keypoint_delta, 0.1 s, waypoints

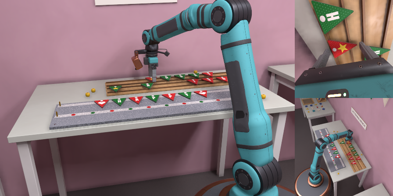R 14 466 1458, 0 100 0, 18 0 -98, 93. Camera 499, -1 38 93, 100 3 0

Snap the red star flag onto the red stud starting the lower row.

R499503500503501500501501500
